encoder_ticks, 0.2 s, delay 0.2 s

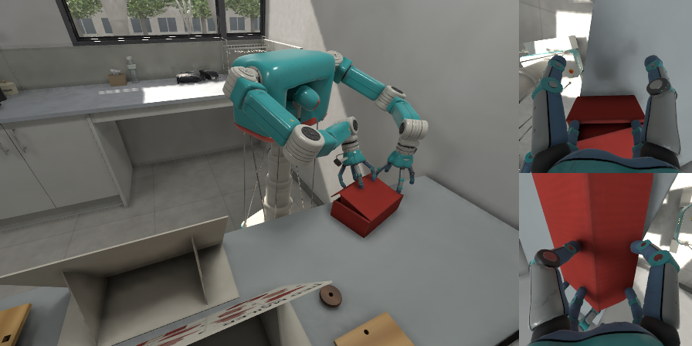R joints 69 20 -82 105 41 -94 -29, 417 -23 92, 48 -6 -88, -53 77 -35, 94, tips 0 -53 123, 53 0 123, 0 55 123, -53 0 123. L joints 64 27 -63 77 -111 88 96, 500 104 81, 0 -3 -100, 79 61 -2, 126, tips 0 73 123, 73 0 123, 0 -73 123, -72 0 123. Torso joints 496. Base. Camera 676 -798 630, -59 57 -57, 69 72 0
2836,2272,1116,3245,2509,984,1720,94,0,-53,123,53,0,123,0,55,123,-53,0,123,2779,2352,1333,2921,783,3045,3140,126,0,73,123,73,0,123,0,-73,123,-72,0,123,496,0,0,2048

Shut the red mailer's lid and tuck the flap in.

2847,2268,1096,3250,2459,969,1744,90,0,-51,123,52,0,123,0,51,123,-51,0,123,2779,2341,1313,2910,766,3047,3137,117,0,72,123,73,0,123,0,-55,127,-68,0,124,495,0,0,2048
